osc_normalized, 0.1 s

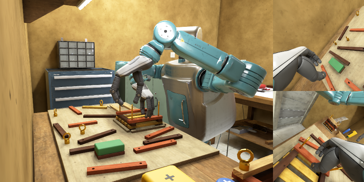R 437 169 83, 1 0 -100, -10 100 0, 33, tips 15 23 124, 21 71 125, 4 71 125. L 595 389 203, 0 0 -100, -99 12 0, 32, tips 15 -24 124, 21 -71 125, 4 -71 125. Base. Camera 788 960 338, -35 -92 -18, -93 36 1

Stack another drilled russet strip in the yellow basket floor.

[0.004, -0.055, 0.132, 0.000, 0.000, -0.078, 0.27, 0.000, 0.000, 0.000, 0.000, 0.000, 0.000, 0.000, 0.000, 0.000, 0.048, 0.056, -0.022, -0.002, 0.001, 0.172, 0.30, 0.000, 0.000, 0.000, 0.000, 0.000, 0.000, 0.000, 0.000, 0.000, 0.000, 0.000, 0.000]
